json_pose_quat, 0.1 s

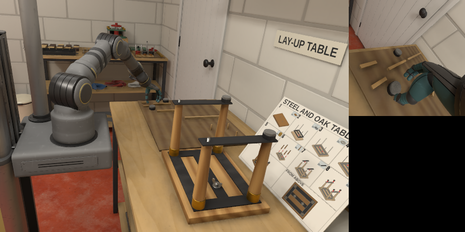R 435 480 59, 3 0 -100, 97 25 3, 46, tips 13 10 104, 20 69 105, 5 69 105. Base. Camera 119 -835 571, 30 87 -40, 95 -29 9
{"arm": {"position": [0.435, 0.480, 0.059], "rotation": [0.011, 0.612, 0.791, 0.009], "gripper": 0.046, "thumb": [0.013, 0.010, 0.104], "index": [0.020, 0.069, 0.105], "middle": [0.005, 0.069, 0.105]}, "base": [0.000, 0.000, 0.000]}

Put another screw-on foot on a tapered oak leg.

{"arm": {"position": [0.435, 0.481, 0.055], "rotation": [0.007, 0.609, 0.793, 0.010], "index": [0.020, 0.070, 0.105], "middle": [0.005, 0.070, 0.105]}}
